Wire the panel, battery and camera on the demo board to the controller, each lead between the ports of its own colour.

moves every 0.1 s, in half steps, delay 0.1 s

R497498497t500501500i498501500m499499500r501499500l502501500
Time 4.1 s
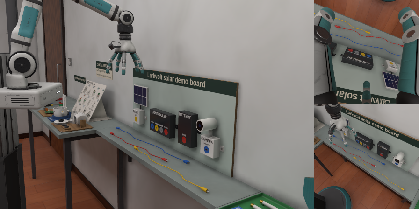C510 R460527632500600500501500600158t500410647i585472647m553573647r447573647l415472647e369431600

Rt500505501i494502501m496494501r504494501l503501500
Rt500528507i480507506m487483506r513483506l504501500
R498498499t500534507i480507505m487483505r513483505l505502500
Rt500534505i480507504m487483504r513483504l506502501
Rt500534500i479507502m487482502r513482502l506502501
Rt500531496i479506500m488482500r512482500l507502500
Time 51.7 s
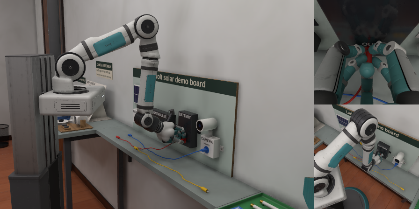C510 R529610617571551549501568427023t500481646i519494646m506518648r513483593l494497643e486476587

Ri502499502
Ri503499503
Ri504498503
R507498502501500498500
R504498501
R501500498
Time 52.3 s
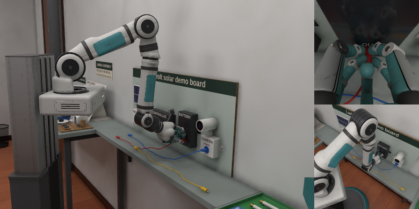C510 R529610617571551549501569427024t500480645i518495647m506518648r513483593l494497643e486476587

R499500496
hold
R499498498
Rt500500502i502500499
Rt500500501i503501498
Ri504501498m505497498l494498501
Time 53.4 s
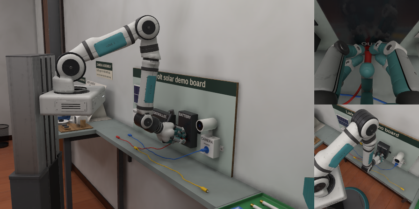C510 R529610617571550549501569427027t500480646i520494646m520514646r513483593l486493643e486477586

Ri498499501m492500500l498499501
Ri499499501m495500500
Ri502500501
Ri504500500
Ri506500500
Ri507500499
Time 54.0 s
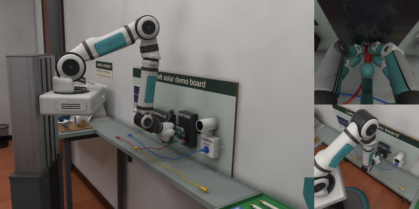C510 R529610617571550549501569427024t500480646i518494647m511515647r513483593l483492644e486477586

Ri506500499
hold
R495500495502502499500i501499501
R492502492503504497500i497498502
R487504489503506497500i495499502l500501501
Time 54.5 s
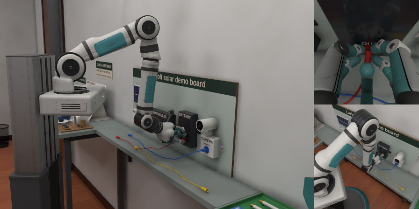C510 R529610617572550549501569428024t500480646i524494646m511515647r513483593l483492644e486477586

R487504489503506497500i496500500l500502502
R487502491504506499500
R489504490504506499500i499501499
Rl500501501
hold
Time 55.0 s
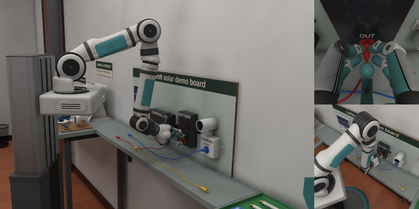C510 R526612614575547546498572430024t500480646i519493647m511515647r513483593l483493646e488481587

R498496499
hold
R498498499
hold
Rm492489495l513505495
Rm491487493l515505493
Rm491487492l515505492
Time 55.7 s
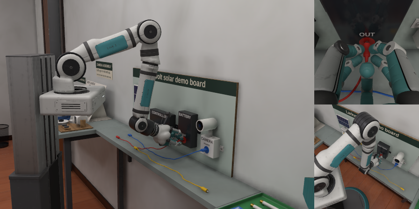C510 R526612614575547546498572430020t500480646i519494647m508511645r513483593l488496645e488481587

Rm491487490l515505490
Rm489487488l516506488
Rm489488489l515507489
hold
Rm490490490l513508490
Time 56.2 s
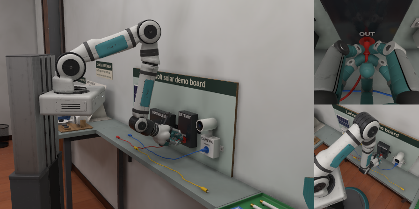C510 R526612614575547546498572430017t500480646i519494647m506505642r513483593l493495643e488481587

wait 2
R502498499
R504500501
R507498504
R512496507
R517494508
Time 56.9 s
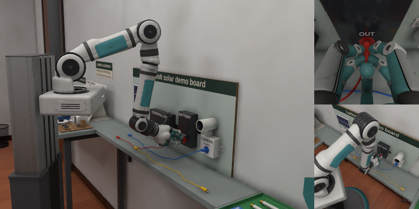C510 R526612614575547546498572430017t500480646i519494647m506506642r513483593l493497642e488481588

R520494511
R520494511
R522492511l513505491
Rl514505490
R517496508
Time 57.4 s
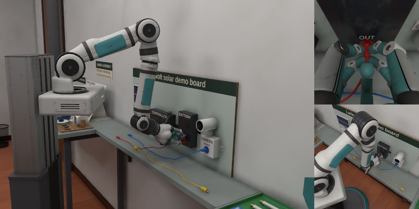C510 R527612615575548546498571430018t500480646i519494647m504509642r513483593l491500642e487480588

R509500504
R502502499
R497502497
R492502494
hold
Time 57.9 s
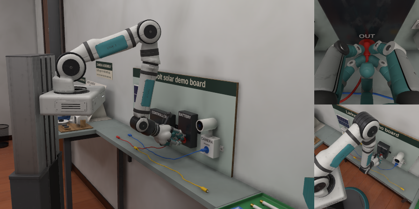C510 R527612615575547546498572430017t500480646i519494647m506507642r513483593l493497642e488481588

Rm489489490l513507490
Rl513508490
hold
Rm501503499l496499500
Rm505507500l492497500
Rm505507500l492497500
Rm505507500l492497500
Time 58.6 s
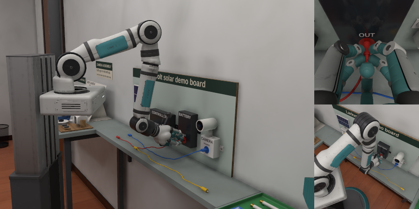C510 R527612614575547546498572430019t500480646i519494647m508508642r513483593l491496642e488482588

Rm504506503l492498503
Rm501503504l496500504
Rm499500503l499501503
Rm498499502l501501502
hold
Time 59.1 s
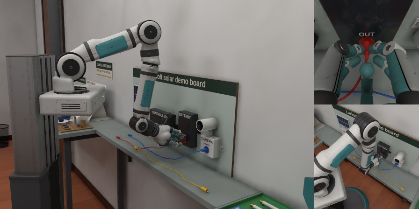C510 R526612614575547546498572430025t500480646i519494647m512516645r513483593l481493645e488482587

hold
R493494496
R487488491
R480478489
R474468488
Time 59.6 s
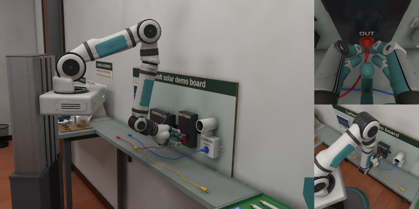C510 R525611613575547546498572430024t500480646i519494647m511515646r513483593l482494646e488481587

R470464496
R469466506
R466474521
R466484534
R468492535
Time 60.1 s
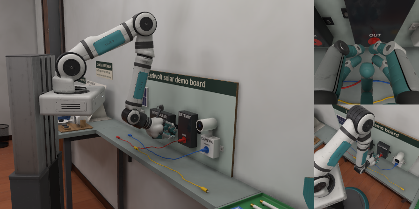C510 R517603616575547546498572430024t500480646i519494647m511515646r513483593l483494646e483473590

R473496530
R480498520
R487498512
hold
hold
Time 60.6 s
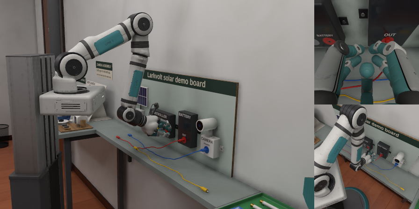C510 R511603622575547546498572430024t500480646i519494647m511515646r513483593l483494646e478473600

hold
B497502500
B487507500
B475514500
B466519499
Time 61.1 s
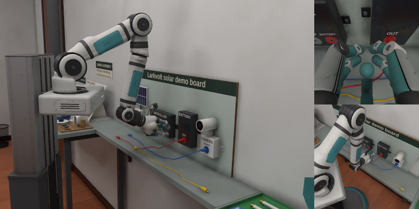C510 R509603624575547546498572430024t500480646i519494647m511515646r513483593l483494646e476473602

B464521499
B469518500
B480512500
B492505500
hold
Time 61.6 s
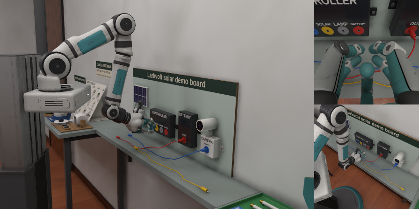C510 R491602634576547546498572430024t500480646i519494647m511515646r513483593l483494646e460473611

hold
hold
hold
hold
hold
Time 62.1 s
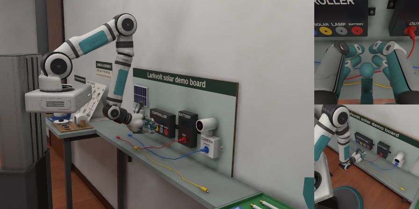C510 R493603633575547546498572430024t500480646i519494647m511515646r513483593l483494646e460473611

hold
R497498497
R490500494500494500500
R483502490500486500500
R473504482499474502500
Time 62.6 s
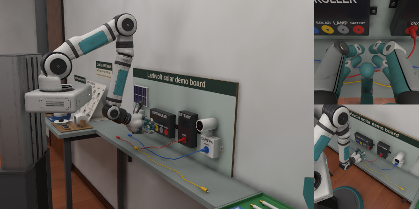C510 R491603633574547549501572430024t500480646i519494647m511515646r513483593l483494646e460473610

R466506480499464502500
R467514486499456502500
R470520498497450503500
R473524509497448503500
R478522520497448503500
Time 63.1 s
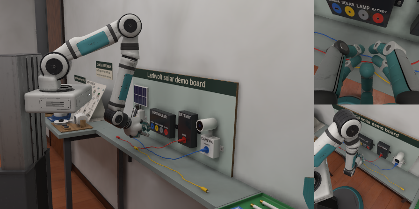C510 R483607631550550571525570433024t500480646i519494647m511515646r513483593l483494646e468475591

R481514528497450503500
R481506530496450501500
R481506530494450502500
R483508529494450502500
R490518525496448501500
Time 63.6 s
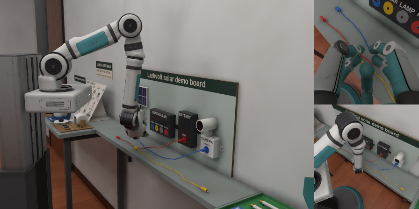C510 R477611640512554584552568449024t500480646i519494647m511515646r513483593l483494646e469475587

R494530518496448501500
R501542510496448499500
R503550505496448499500
R503554503496452499500
R503552503496458499500
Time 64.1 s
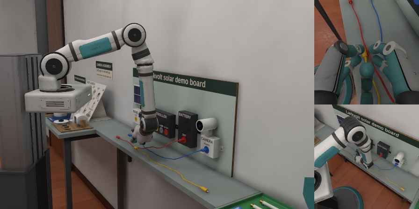C510 R476622644472557577571567477024t500480646i519494647m511515646r513483593l483494646e473485591

R501538504498470499500
R501524502499482498500
R498510499499490498500
hold
R498498499
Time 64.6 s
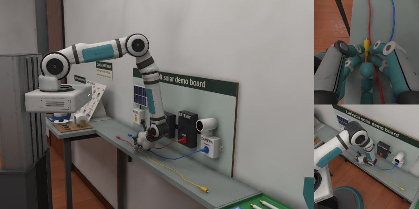C510 R476630644457559569575566491024t500480646i519494647m511515646r513483593l483494646e475495595

hold
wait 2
R495498505
R490500511
R486504516
R484510519
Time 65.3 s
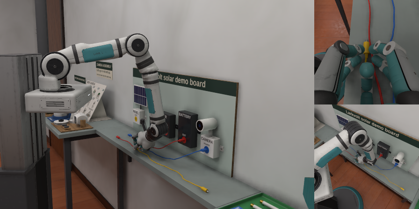C510 R475630646457559569575565491024t500480646i519494647m511515646r513483593l483494646e475495596

R488512516
R492512508
R497508503
R498504501
Rm499502501l499502501
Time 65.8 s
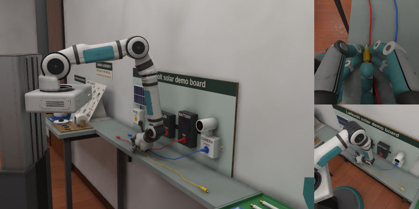C510 R473633650457559569575565491023t500480646i519494647m511514646r513483593l483493646e475498599

Rm499503502l498503502
Rm499505503l497505502
Rm499507503l496506502
R496502499m499509504l494507502
Rm492495499l507508499
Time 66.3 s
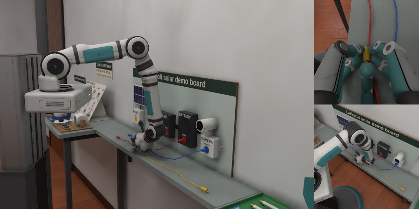C510 R473633650457559569575565491023t500480646i519494647m510513647r513483593l484494647e475498599

Rm490491496l512509494
Rm491492495l511508494
Rm493497497l505507496
Rm492499497
Rl504507497
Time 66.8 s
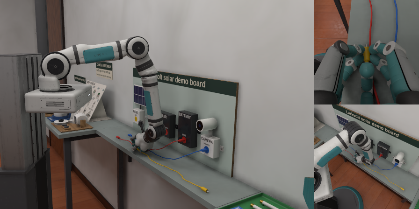C510 R473634650457559569575565491020t500480646i519494647m509510647r513483593l488495646e475498599

Rm492500498
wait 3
R498498499
R498494499
R498486499500504500500
R498476499500510500500
R498466499500520500500m494496497
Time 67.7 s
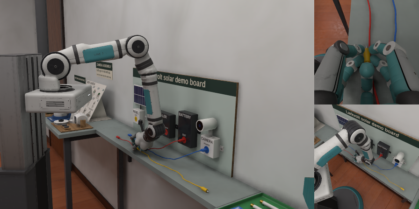C510 R473632650459559570575565489021t500480646i519494647m507514648r513483593l487499647e475497599

R498460499498530501500m494495496l507503496
R498456499498542499500m494494496l508504496
R496454501499548498500l509505495
R496456501500552500500l509506495
R496460501498552501500
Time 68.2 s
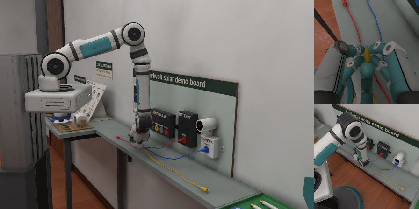C510 R474621651486560579566565463022t500480646i519494647m507514648r513483593l487499647e471483597

R499462502498552501500
R500464508499552498500
R506470513499554498500
R511478518498554501500
R516486523498554501500
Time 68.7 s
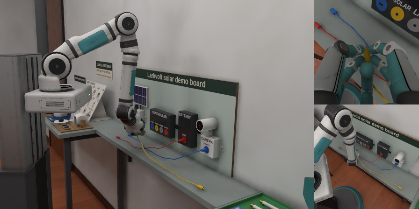C510 R476612653525561575540564434022t500480646i519494647m508514648r513483593l487500647e462472605

R520492528498554501500
R520496530498556501500
R521498532499554498500
R523498533499550498500
R525498533498544501500
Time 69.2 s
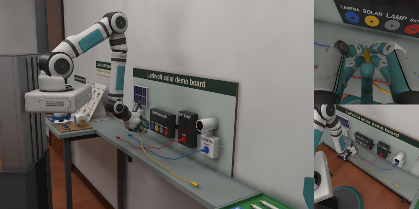C510 R482611660557562553503563422022t500480646i519494647m508514648r513483593l487500647e448470625

R525496531500532500500
R524498527500518500500
R517500518500508500500
R511500510
hold
